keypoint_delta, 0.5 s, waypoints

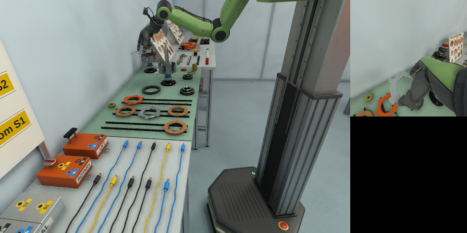R -184 239 1091, -36 90 -26, -47 6 88, 52, tips 15 2 125, 13 93 125, 6 45 63, -10 42 56. Base. Camera 1303, -2 51 86, 100 4 0

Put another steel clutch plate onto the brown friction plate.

R637473583418488570481475556t502546492i505454493m500500500r500500500 B500500500
